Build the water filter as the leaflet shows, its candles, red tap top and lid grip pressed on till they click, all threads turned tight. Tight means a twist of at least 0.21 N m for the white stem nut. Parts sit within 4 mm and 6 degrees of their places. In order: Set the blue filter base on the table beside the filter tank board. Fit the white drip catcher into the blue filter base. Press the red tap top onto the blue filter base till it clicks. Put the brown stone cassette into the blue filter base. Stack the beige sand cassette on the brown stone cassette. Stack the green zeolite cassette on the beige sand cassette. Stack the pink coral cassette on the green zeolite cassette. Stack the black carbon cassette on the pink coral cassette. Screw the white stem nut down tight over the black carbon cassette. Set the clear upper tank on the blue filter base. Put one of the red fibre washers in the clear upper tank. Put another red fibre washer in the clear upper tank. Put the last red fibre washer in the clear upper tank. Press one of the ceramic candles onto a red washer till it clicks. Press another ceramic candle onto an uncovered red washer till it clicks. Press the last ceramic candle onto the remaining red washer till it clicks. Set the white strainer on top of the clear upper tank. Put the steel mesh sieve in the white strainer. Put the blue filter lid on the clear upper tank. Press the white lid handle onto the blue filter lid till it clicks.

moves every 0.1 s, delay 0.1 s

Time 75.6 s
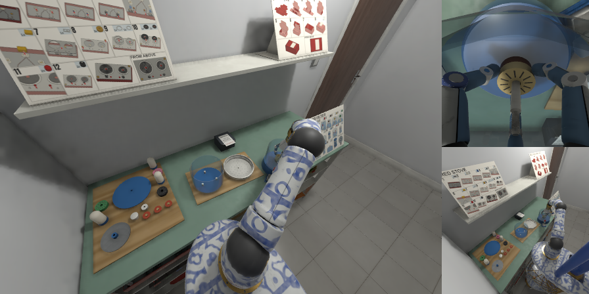C543 R593669405494599511400494500056t500465646i531518646m469519647e563573332

hold
R500497500t500498500i501501500
R500485500
R499471499
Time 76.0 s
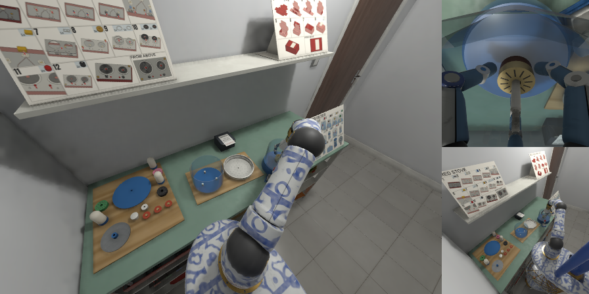C543 R593667405494599511400494500062t500461646i534520646m466520647e563572331

R495459498
R489453497
R479454495
R469460493499500500500
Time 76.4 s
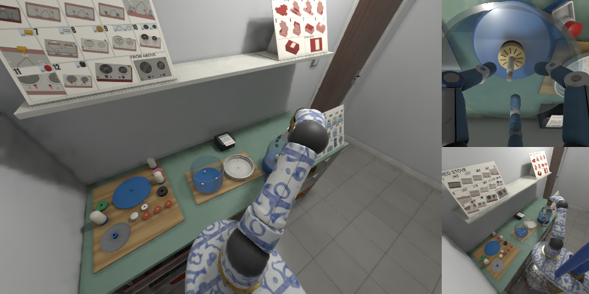C543 R588647404494599512400494500063t500461646i534520646m466520647e557562326

R459473491
R453486490
R449494489498500500500
R448499488
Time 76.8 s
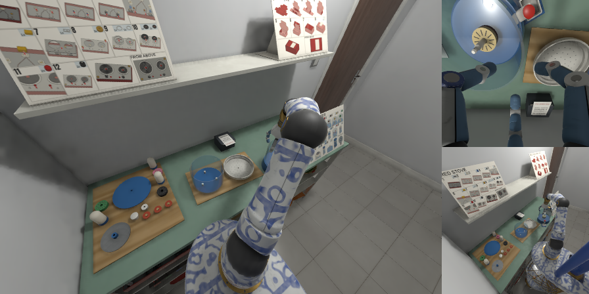C543 R568639399495599510400495500063t500461646i534520646m466520647e546551320

R448502488
R448503488499499500500
R449503489
R448504489498500500500
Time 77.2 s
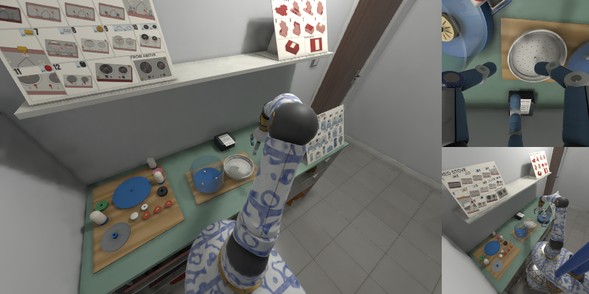C543 R548640395495599510400495500063t500461646i534520646m466520647e538546316

R448504489
R448503488
R448503488499500500500
R448504488
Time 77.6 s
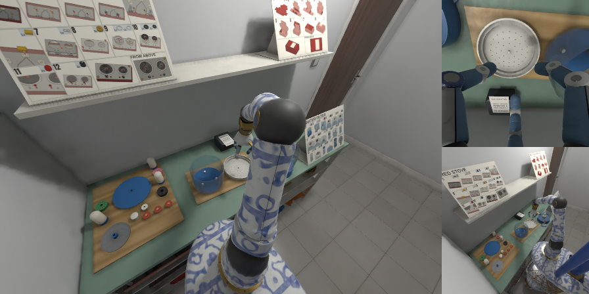C543 R522642389496600508400496501063t500461646i534520646m466520647e527541312

R448504489
R449503489499499500500
R449504489
R448504489499500500500
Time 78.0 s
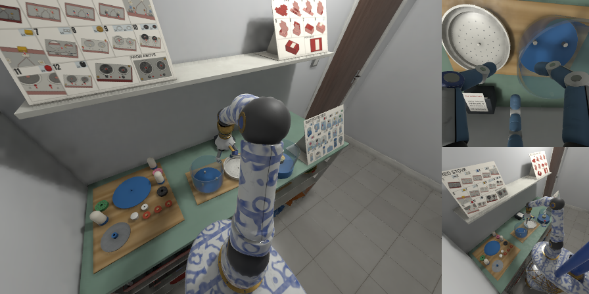C543 R499644384497600507400497500063t500461646i534520646m466520647e520541311

R448504488
R449504488499500500500
R449503489
R449503489499500501500
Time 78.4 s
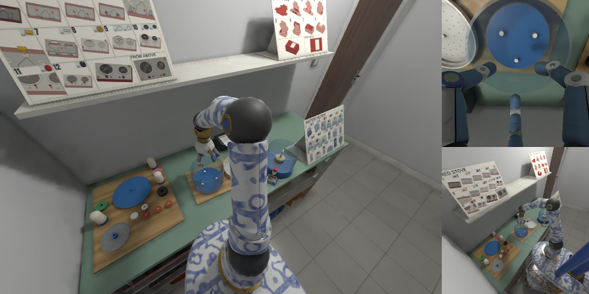C543 R475646379498600506400498500063t500461646i534520646m466520647e512542314

R449504488499500501500
R449505489499500500500
R448506489
R448508488
